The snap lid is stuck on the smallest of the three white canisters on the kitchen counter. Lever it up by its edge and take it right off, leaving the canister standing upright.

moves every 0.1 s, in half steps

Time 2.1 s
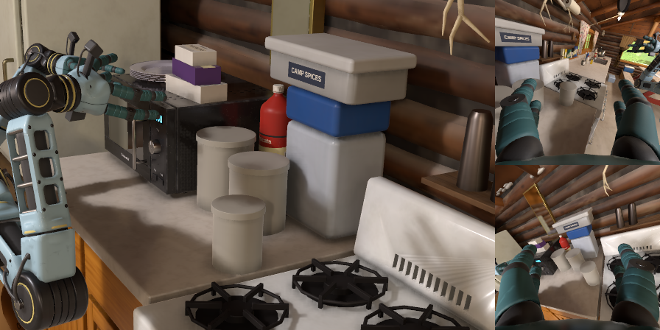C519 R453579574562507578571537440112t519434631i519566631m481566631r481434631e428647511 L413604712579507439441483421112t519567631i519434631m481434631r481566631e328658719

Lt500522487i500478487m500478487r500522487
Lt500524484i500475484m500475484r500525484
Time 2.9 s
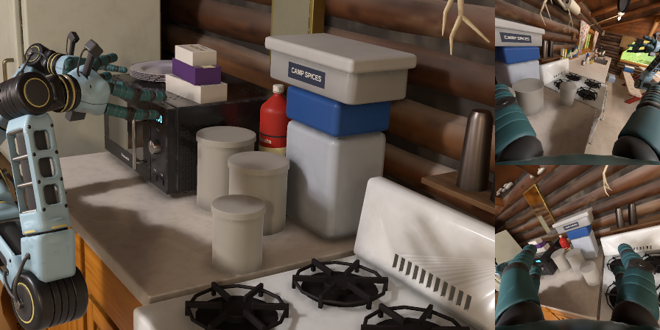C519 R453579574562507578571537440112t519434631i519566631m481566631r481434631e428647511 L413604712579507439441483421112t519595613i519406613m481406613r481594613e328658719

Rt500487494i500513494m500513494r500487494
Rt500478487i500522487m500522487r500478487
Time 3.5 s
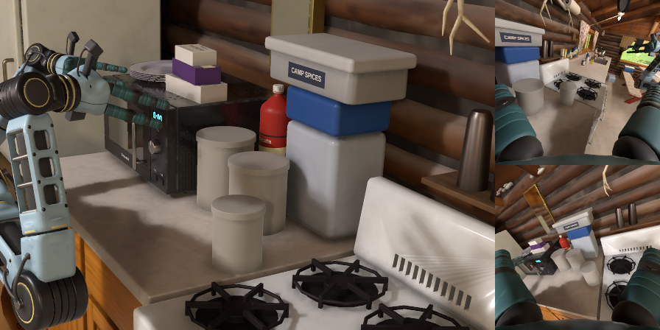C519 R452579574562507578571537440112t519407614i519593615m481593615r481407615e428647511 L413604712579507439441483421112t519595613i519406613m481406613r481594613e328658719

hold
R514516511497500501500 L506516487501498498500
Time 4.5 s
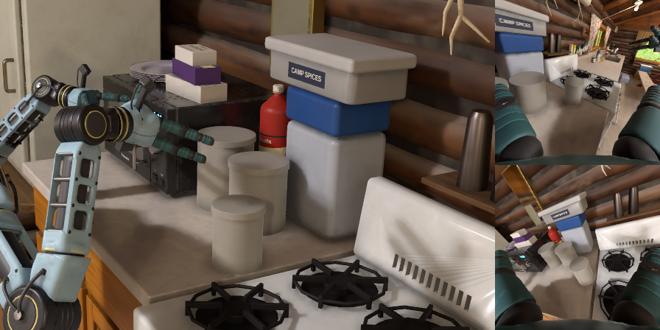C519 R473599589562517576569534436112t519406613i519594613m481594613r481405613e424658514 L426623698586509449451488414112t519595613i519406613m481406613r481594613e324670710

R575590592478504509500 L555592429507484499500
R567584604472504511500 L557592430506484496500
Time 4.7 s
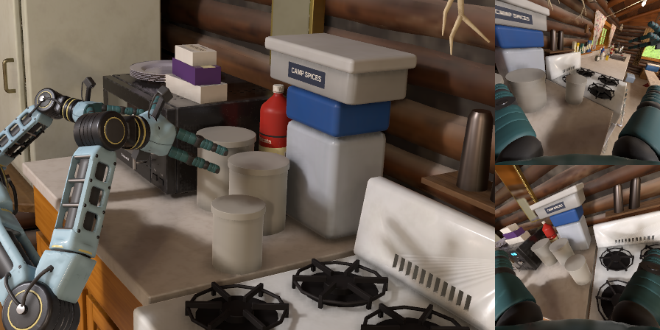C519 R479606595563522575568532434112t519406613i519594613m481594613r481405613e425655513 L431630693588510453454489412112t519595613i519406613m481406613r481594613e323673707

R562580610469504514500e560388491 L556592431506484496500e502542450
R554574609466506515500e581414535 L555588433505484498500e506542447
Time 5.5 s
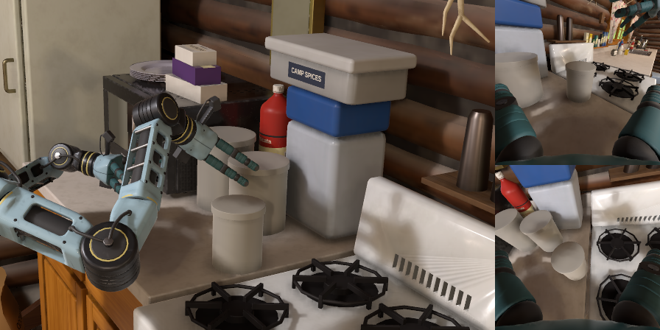C519 R494628630559558557559516421112t519406613i519595613m481595613r481405613e449641539 L448657674595510469470496405112t519595613i519406613m481406613r481594613e327685688

R529552641455506516500 L560592431505484498500t500497502i500502502m500502502r500497502
R525548621457506519500 L566588437504486500500t500494504i500505504m500505504r500494504
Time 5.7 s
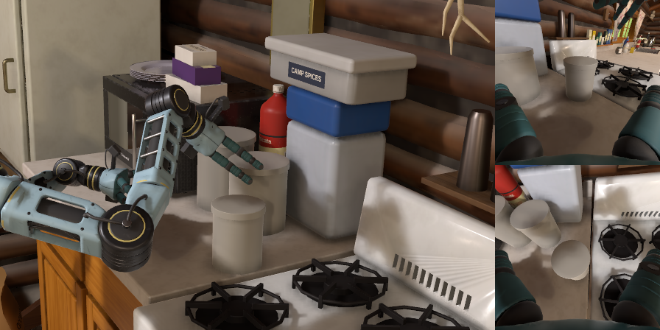C519 R497632641556567548558510419112t519406613i519595613m481595613r481405613e452639553 L453664669596510474474498404112t519594613i519406613m481406613r481594614e329687682

R518542596459506525500 L573582442504488500500
R508534562461506530500 L577572451t500495503
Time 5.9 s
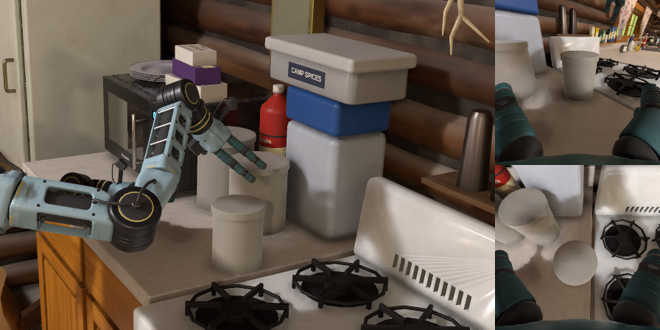C519 R499636649553575540556504417112t519406613i519595613m481595613r481405613e453635564 L458671665597510477477499403112t519589617i519409616m481409616r481590616e332689676

R500528536464506533500 L579558461t500496503r500495503
R495522515466508537500 L574546472t500498501i500502501m500502501
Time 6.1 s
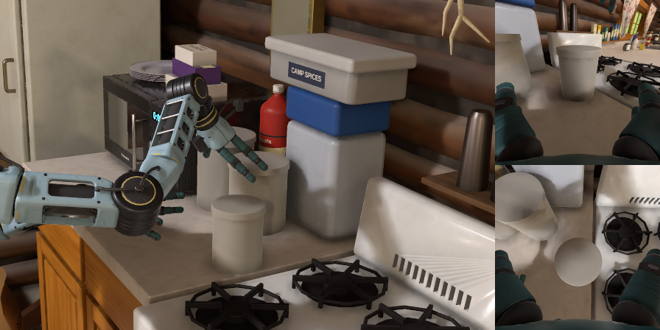C519 R499639653546583531555500416112t519406613i519595613m481595613r481405613e453631572 L464676661597510479479500402112t519586619i519411617m481411617r481588618e336689673

R492518503468508538500 L568538480502498501500i500503501m500503501
R490516497471508537500 L551526487i500503501m500503501
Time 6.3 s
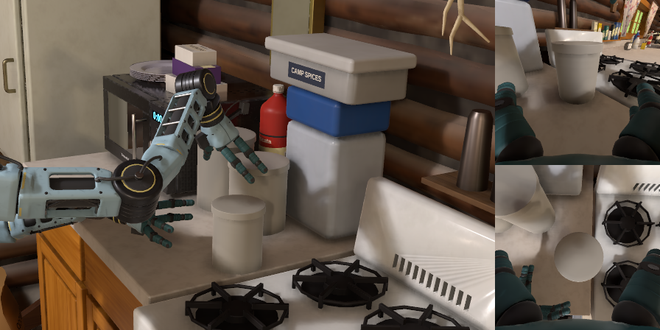C519 R499641653538590523553499415112t519406613i519595613m481595613r481405613e452627578 L470679660597510479479500402112t519585619i519412618m481412618r481585619e341688672

R489514495474508536500 L530516493t500499500i500499499m500499499r500498501
R489512495478506532500 Li500501500m500501500r500499500
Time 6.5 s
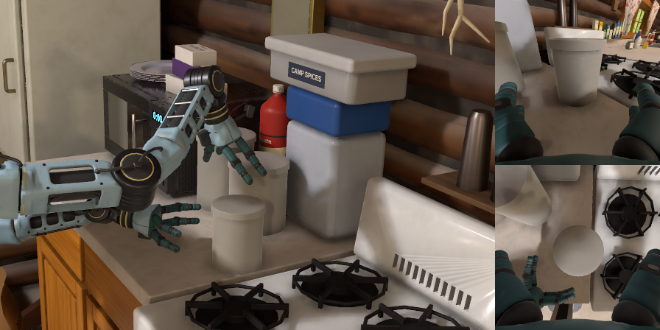C519 R498643653530594515552497414112t519406613i519595613m481595613r481405613e450624583 L474680659597510479479500402112t519584620i519414619m481414619r481585619e344687672

R489510495480506528500 Li500501501m500501501r500501500
R491506496484504519500 Lt500502499r500501499
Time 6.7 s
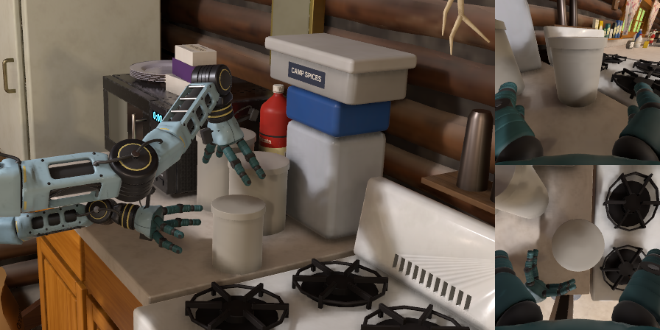C519 R497644652522597509551497414112t519406613i519595613m481595613r481405613e449620587 L474681659597510479479500402112t519583620i519414619m481414619r481584620e345687671

hold
hold
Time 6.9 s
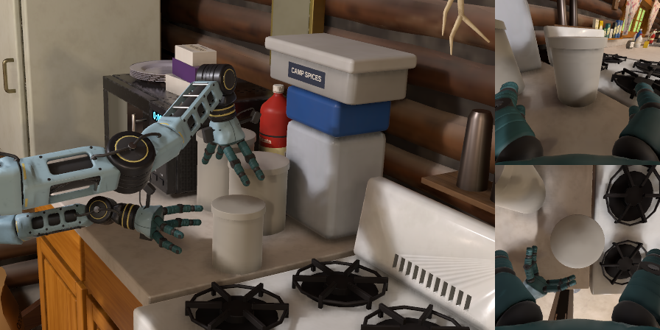C519 R497644652518598505550496414112t519406613i519595613m481595613r481405613e447618590 L474681659597510480479500402112t519584620i519415619m481415619r481584620e345687671

hold
hold
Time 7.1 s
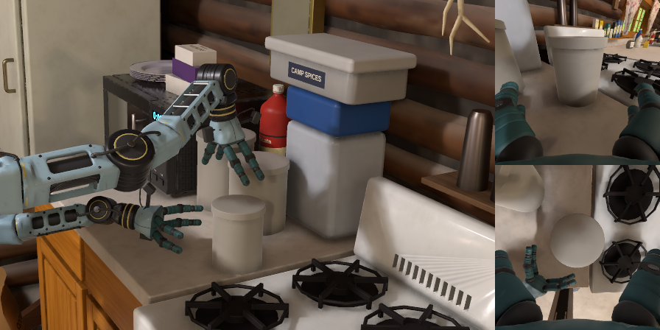C519 R497644652517598505550495413112t519406613i519595613m481595613r481405613e447618590 L474681659597510480479500402112t519585619i519415620m481415620r481583620e345687671

hold
hold
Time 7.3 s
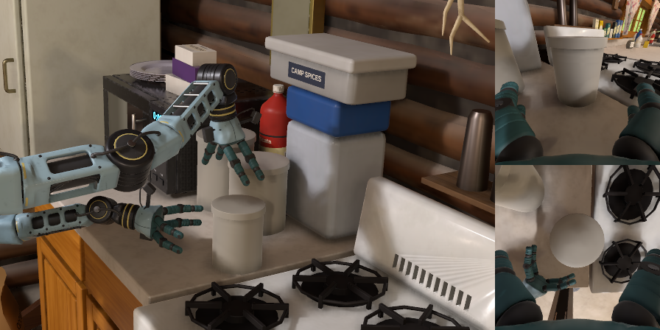C519 R497644652517598505550495413112t519406613i519595613m481595613r481405613e447618590 L474681659597510480479500402112t519585619i519415620m481415620r481583620e345687671

hold
hold
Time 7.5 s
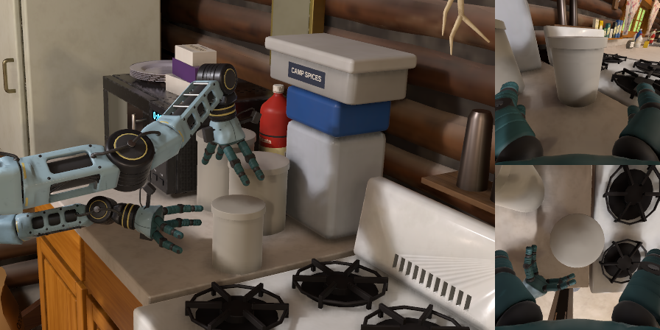C519 R497644652517598505550495413112t519406613i519595613m481595613r481405613e447618590 L474681659597510480479500402112t519585619i519415620m481415620r481583620e345687671

R495498497 L496498498
hold
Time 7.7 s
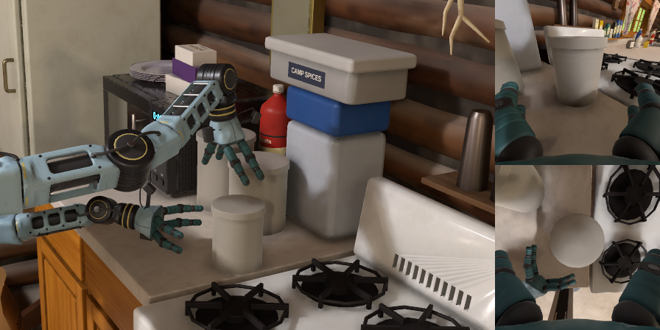C519 R497644652517598505550495413112t519406613i519595613m481595613r481405613e447618590 L474681659597510480479500402112t519585619i519415620m481415620r481583620e345687671

hold
hold
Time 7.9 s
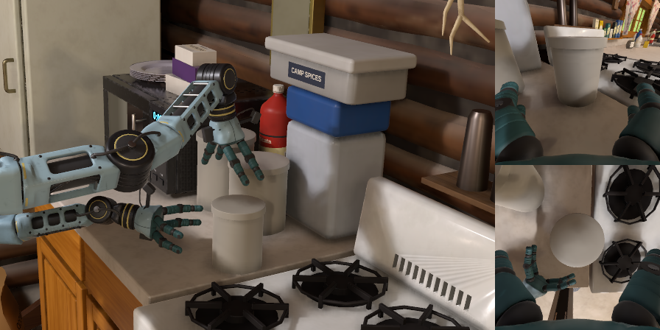C519 R497644652517598505550495413112t519406613i519595613m481595613r481405613e447618590 L474681659597510480479500402112t519585619i519415620m481415620r481583620e345687671

hold
R500522500t500509506i500491506m500491506r500510506 L525500494
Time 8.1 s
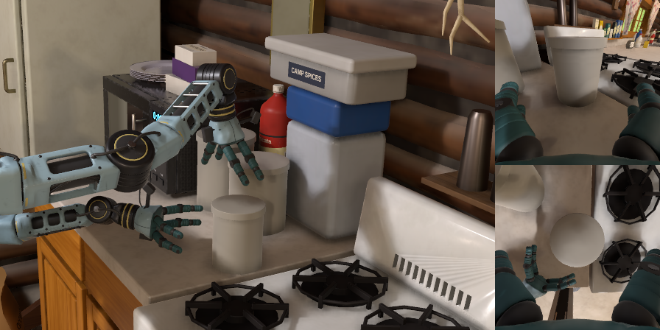C519 R497644652517598505550495413112t519406613i519595613m481595613r481405613e447618590 L474681659597510480479500402112t519585619i519415620m481415620r481583620e345687671

R505546503t500504503i500496503m500496503r500504503 L554502486
R510570503t500510508i500484512m500484512r500516512 L583502480
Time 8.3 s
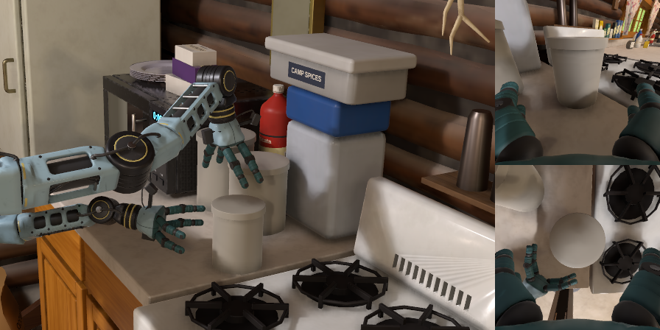C519 R497646652518598505550495413112t519412617i519590617m481590617r481411617e447619590 L477681658597510479479500402112t519585619i519415620m481415620r481583620e347687671

R513582502t500506504i500497502m500497502r500504503 L598504477
R513580502t500505503i500497501m500497501r500504502 L600504478
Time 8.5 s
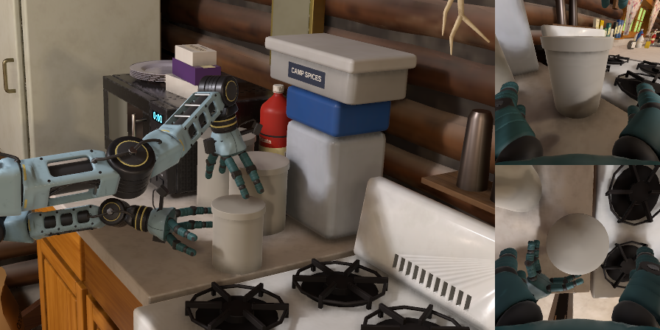C519 R498652653517598505550495413112t519415620i519584621m481584621r481416621e447622590 L484681657597510479479500402112t519585619i519415620m481415620r481583620e354684671

R509572500i500501498m500501498r500499498 L591504478
R506558501t500501500i500499500m500499500r500500499 L573502482
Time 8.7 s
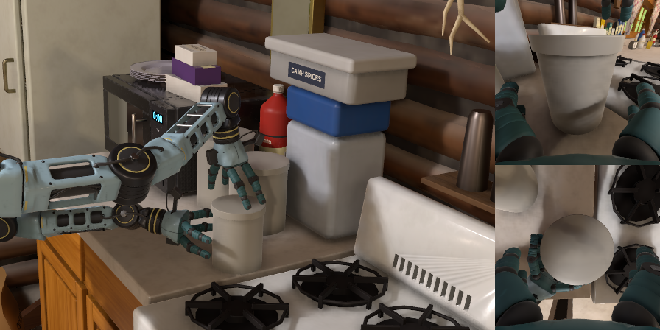C519 R499658653517598505550495413112t519417621i519585620m481585620r481416621e447625589 L492682655597510479479500402112t519585619i519415620m481415620r481583620e361680671

R504546500t500503501i500495503m500495503r500504502 L555502487
Rt500515507i500477511m500477511r500522511 L535500493
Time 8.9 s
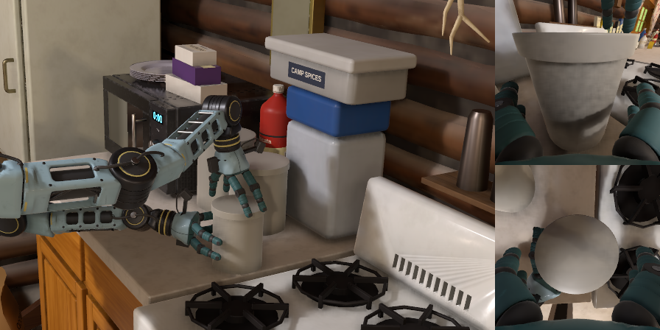C519 R500662653517598505550495413112t519418621i519584620m481584620r481416620e447626589 L497682654597510479479500402112t519585619i519415620m481415620r481583620e366677671

R498516499t500504502i500494503m500494503r500506503
Rt500497498i500502498m500502498r500498498
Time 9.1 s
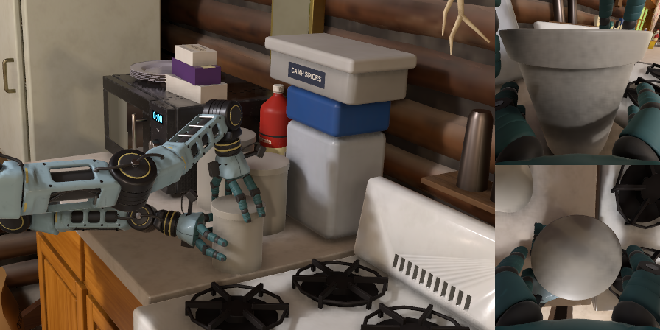C519 R500664653517598505550495413112t519426625i519572627m481572627r481428627e447627589 L499682653597510479479500402112t519585619i519415620m481415620r481583620e369675671

Rt500500501i500498502m500498502r500502502 Lt500494504i500505503m500505503r500493505
Rt500509506i500491506m500491506r500509506 Lt500488508i500511507m500511507r500487508
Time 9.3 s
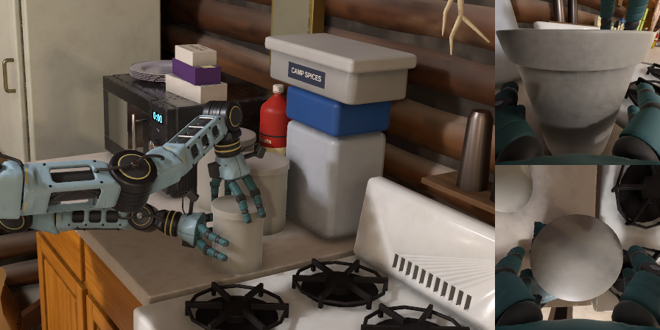C519 R500665653517598505550495413112t519421623i519577624m481577624r481423624e447627589 L499682653597510479479500402112t519584620i519415620m481415620r481583621e369675671

Rt500510507i500490507m500490507r500510507 L498498499r500488508
Rt500511506i500489505m500489505r500512505 Lt500489507i500509506m500509506r500487508
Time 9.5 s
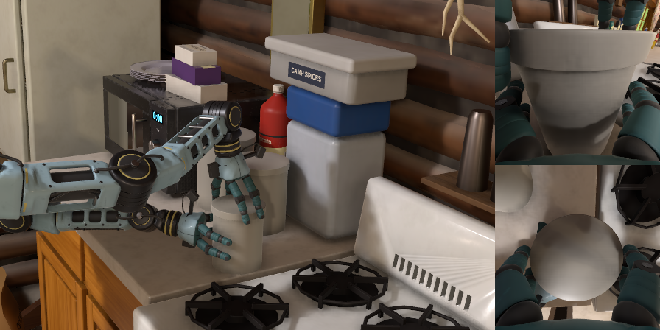C519 R500665653517598505550495413112t519429628i519570629m481570629r481429629e447627589 L499682653597510480479500402112t519576626i519422624m481422624r481574626e369675671

Rt500499500i500498501m500498501r500502501 Lt500486506i500514507m500514507r500488505
Rt500512504i500477506m500478506r500523506 Lt500487504i500514505m500514505r500488503
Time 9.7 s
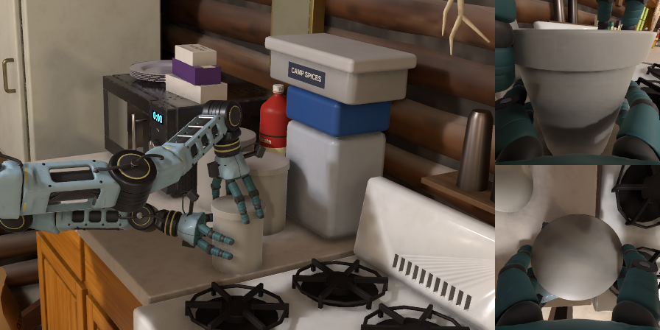C519 R500664653517598505550495413112t519430629i519570629m481569629r481431629e447627589 L499682653597510480479500402112t519570629i519427627m481427627r481568630e369675671

Rt500528506i500453506m500455506r500545506 Lt500488502i500514504m500514504r500488501
Rt500540505i500436500m500438500r500563500 Lt500504499i500499499m500507501r500500501
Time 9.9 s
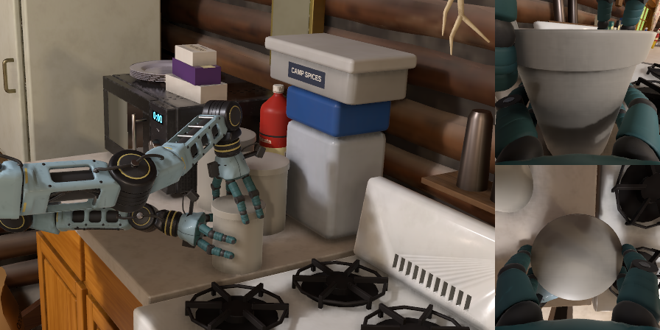C519 R500664653517598505550495413112t519431629i519568630m481567630r481433630e447627589 L500682653597510480479500402112t519564630i519432629m481434630r481563630e369675671

R498502499t500539505r500561500 Lt500484504i500520506m500519506r500477505
Ri500436500m500439500 Lt500468504i500544506m500543505r500454502
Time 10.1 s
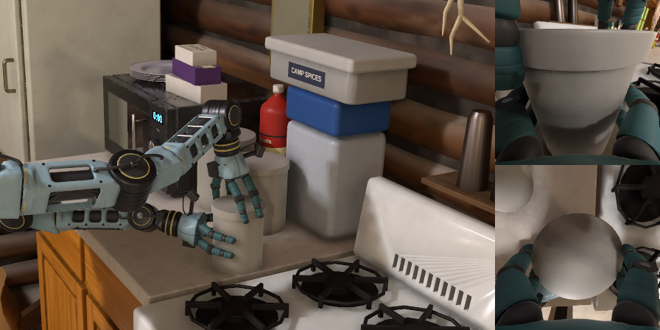C519 R500664653518598505550495413112t520434629i519568630m481566630r481436631e447627589 L500682653597510480479500402112t519565630i519433629m481435630r481564631e369675671

Ri500435499m500439499 Lt500454501i500563500m500561500r500435494
Li500563499m500563498r500437493
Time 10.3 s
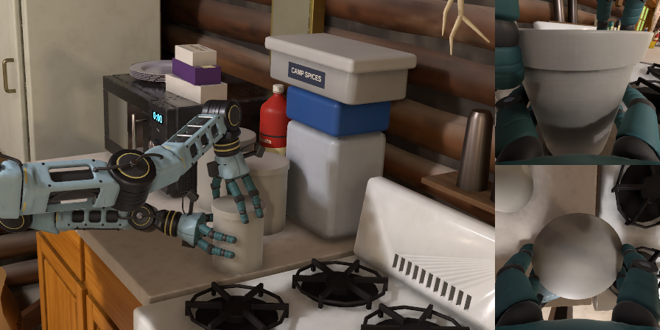C519 R500664653518598505550495413112t521434629i519568630m481566630r481436631e447627589 L499682653597510480479500402110t519560631i519433630m481434630r481560632e369675671

Li500564499
Li500563499r500439493
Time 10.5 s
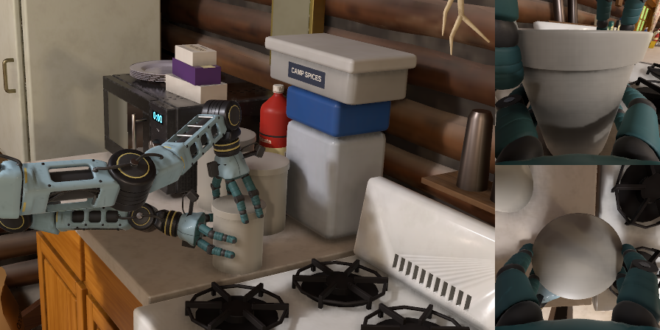C519 R500664653518598505550495413112t521434629i519568630m481566630r481436631e447627589 L499682653597511480479500402110t519560631i519434630m481435630r481560632e369675671

Lm500562499
hold
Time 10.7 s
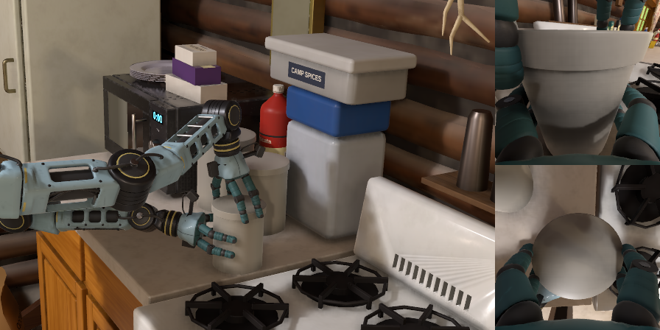C519 R500664653518598505550495413112t521434629i519568630m481566630r481436631e447627589 L499682653597511480479500402110t519560631i519434630m481435630r481560632e369675671

hold
R499500497505500504500
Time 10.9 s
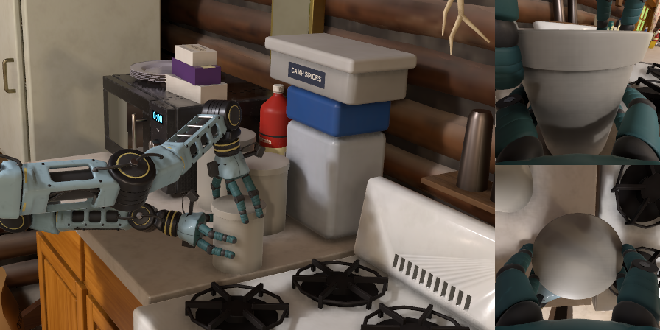C519 R500664653518598505550495413112t521434629i519568630m481566630r481436631e447627589 L499682653597511480479500402110t519560631i519434630m481434630r481560632e369675671

R500498496510500507500i501435499m501439499r501557499
R500494496514500509500
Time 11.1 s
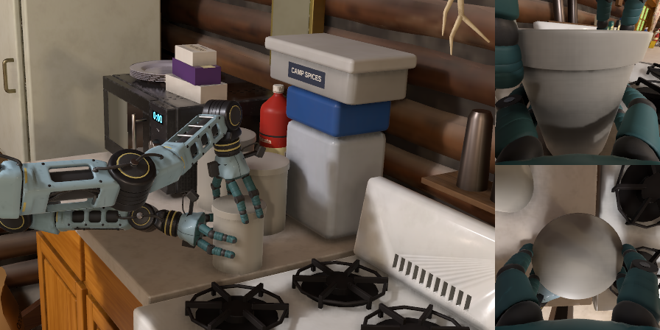C519 R500664653517598506550496413112t521434629i519568630m481566630r481436631e447627589 L500682653597511480479500402110t519560631i519434630m481434630r481560632e369675671

R500492496518500509500t497536505i501436500m501439500r501557500
R499488497521500512500i501436500m501439500r501557500
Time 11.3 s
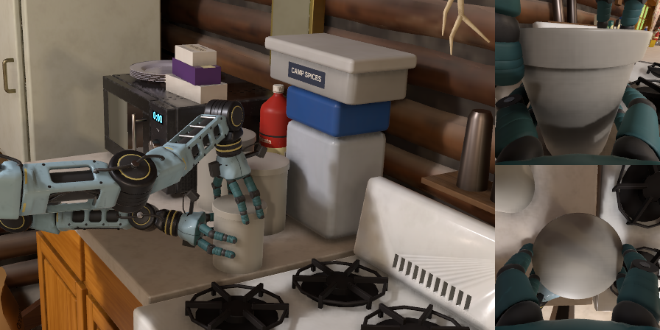C519 R500664653516598508550499413112t521434630i519568630m481566630r481436631e448627588 L500682653597511479479502402110t518560631i519434630m481434630r481560632e370675671

R498484499522500513500i501436500m501439500r501556500e505512485
R498478499i501435499m501439499r501556499
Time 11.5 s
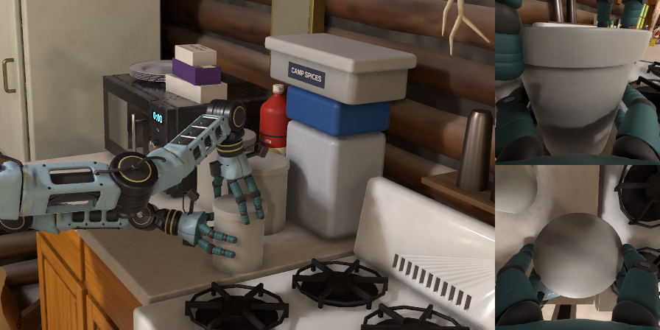C519 R500663652513598511550503413112t520434630i519569630m481566630r481437631e448628587 L500682653597511480479503402110t518560631i519434630m481434630r481559632e370675671

R496470500516500508500i502436499m502439499r502555499 L496504500
R496462500511500505500i502434499m502439499r502555500
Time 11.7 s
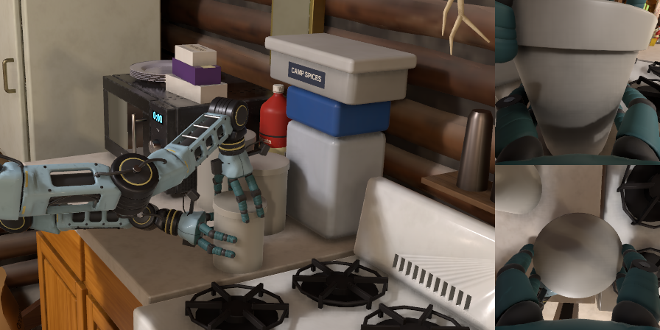C519 R500661653511598515550507413112t520434630i519568630m481566631r481437631e448628586 L500682653597511480479502402110t519560631i519434630m481434630r481559632e369675671

R496462498502500501500i502434498m502440499r502555499 Lt500469502i500548504m500548503r500453499
R496458500495500497500i502434499m502440499r502555500 Lt500490502i500516504m500516504r500484503
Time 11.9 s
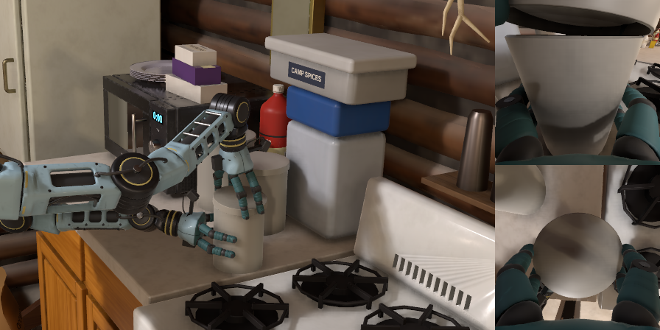C519 R500659653510598516549509414112t520434630i519568630m481566631r481437631e449627586 L500682653597510480479500402110t519560631i519433630m481434630r481559632e369675671

R495458502490500493500i502435499m502440499r502555499 L496498498t500501500i500499500m500499500r500501500
R495458502488500492500i502435499m502440499r502555500 Lt500503500i500497499m500497499r500503500
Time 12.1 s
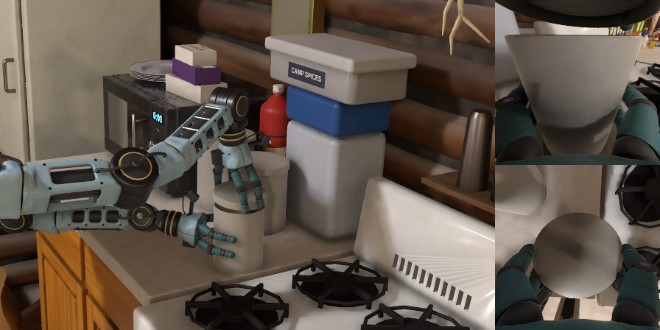C519 R500656653512598514550507413112t520434630i519568630m481566631r481437631e448625588 L500682653597510480479500402112t519561631i519432629m481433630r481561631e369675671

R496464500488500492500i502434499m502440499r502555500 Lt500505501i500496499m500496499r500505500
R496474500i502434498m502440499r502555499 Lt500518492i500487492m500486491r500517492
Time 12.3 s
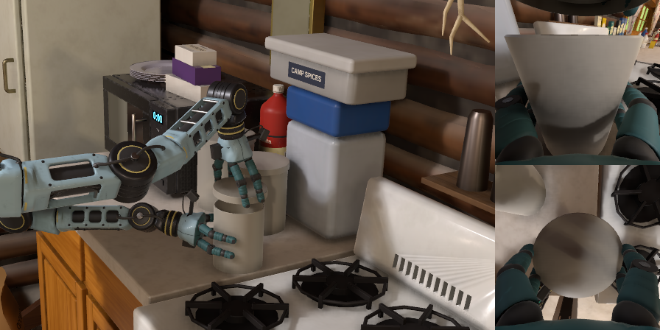C519 R500653653514598511550503413112t520434630i519568630m481566631r481437631e447622589 L500682653597510479479500402112t519564631i519429628m481431629r481563631e369675671

R496484498495500497500i502434498m502440499r502555499 Lt500526484i500478485m500477485r500525485
Ri502434499m502440499r502555500 Lt500520487i500484490m500485490r500519488
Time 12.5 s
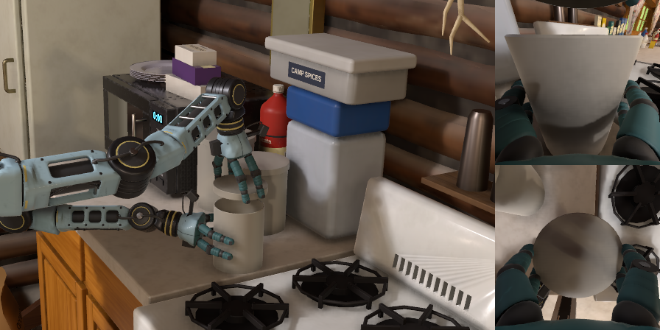C519 R500651653515598510550501413112t520434630i519568630m481565631r481437631e447621590 L500682653597510479479500402112t519577625i519421623m481421623r481574626e369675671

Ri502434499m502440499r502555500 Lt500508494i500494496m500493496r500511493
Ri502434499m502440499r502555500 Lm500501500r500503498
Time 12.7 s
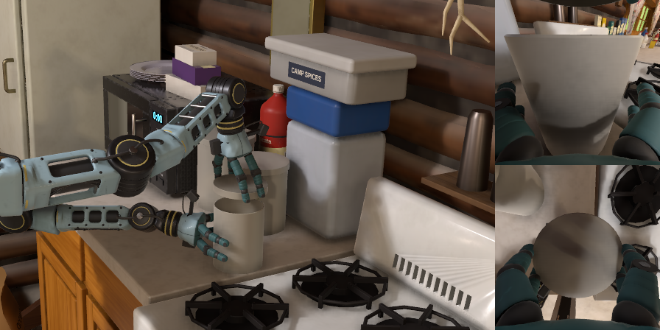C519 R500651653515599509550501413112t520434630i519568630m481565631r481437631e447620591 L500682653597511479479500402112t519585619i519412618m481414619r481584620e369675671

Ri502434499m502440499r502555500
Ri502434499m502440499r502555500 Li500502501
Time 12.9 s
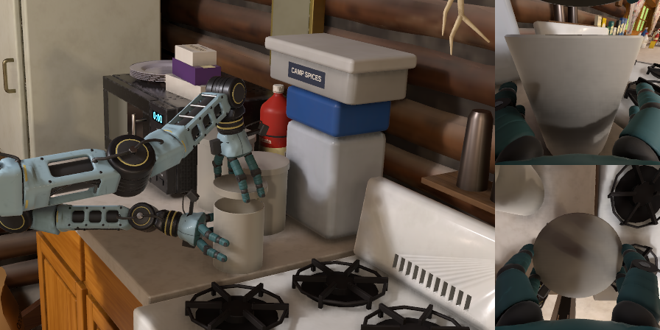C519 R500651653515599509550500413112t520434630i519568630m481565631r481437631e447620591 L500682653597510480479500402112t519584620i519414619m481415619r481585619e369675671

Ri502434499m503440499r503555500
Ri503434499m503440499r503555500
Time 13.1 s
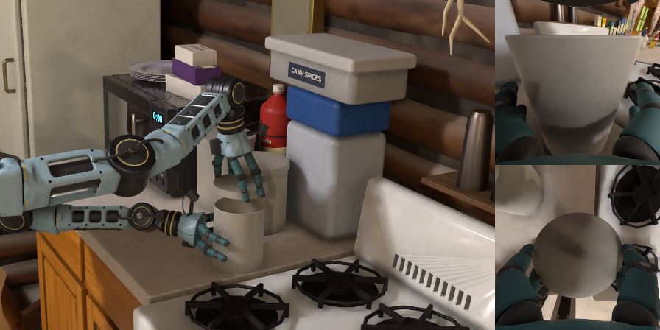C519 R500651653515599509550500413112t520434630i519568630m481565631r481437631e447620591 L500682653597510480479500402112t519584620i519415619m481417620r481585619e369675671

Ri503434498m503440499r503554500
Ri503433498m503440499r503554500 Lm500498499
